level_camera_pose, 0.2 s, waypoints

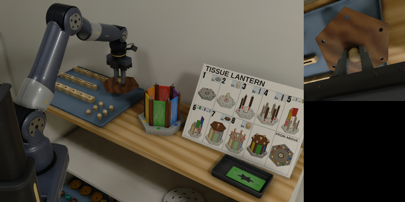R -142 748 1387, 1 100 1, 82 0 -57, 25. Base. Camera 842, 0 53 85, 100 -1 0
R465687597501600501582500443025 B500500500

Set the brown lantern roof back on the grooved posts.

R469677592501600501582500443000
